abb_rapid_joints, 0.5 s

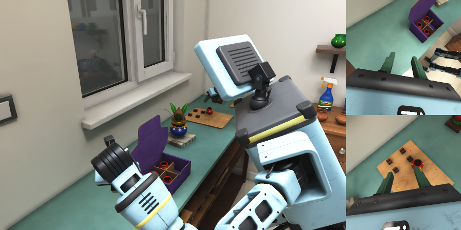R joints 143 117 -99 110 -122 70 43, 353 -724 151, 45 -48 -75, -73 -68 -1, 56. L joints 95 53 -23 89 -79 103 -40, 550 340 262, 19 -62 -76, -96 -29 0, 44. Torso joints 324. Base. Camera 282 919 752, 18 -90 -40, -98 -19 0
T_ROB_R: MoveAbsJ [142.9,117.1,-99.2,110.5,-122.3,70.0,42.7], vmax, fine, tool0;
T_ROB_R: g_MoveTo 55.7;
T_ROB_L: MoveAbsJ [95.2,53.4,-23.3,89.0,-79.3,103.4,-39.6], vmax, fine, tool0;
T_ROB_L: g_MoveTo 44.4;
Set_torso [323.8];
Set_base [0.0,0.0,0.0];

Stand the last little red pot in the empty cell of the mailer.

T_ROB_R: MoveAbsJ [142.6,115.9,-107.8,96.9,-123.7,56.2,39.5], vmax, fine, tool0;
T_ROB_L: MoveAbsJ [95.3,53.4,-23.3,89.0,-79.3,103.5,-39.6], vmax, fine, tool0;
Set_base [-0.1,0.0,0.0];
